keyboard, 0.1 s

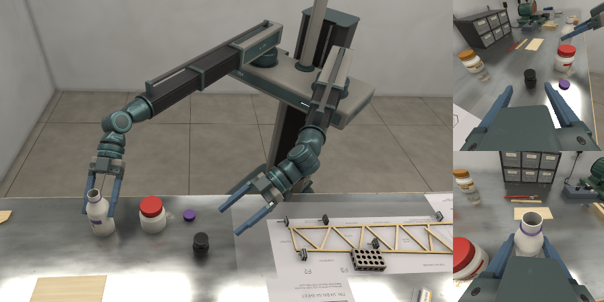R -285 691 511, -8 57 -82, -100 0 10, 54. L 55 676 491, -75 50 -44, -50 1 87, 68. Camera 772, 4 67 74, 100 -6 0

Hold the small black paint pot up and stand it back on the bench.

R> z26
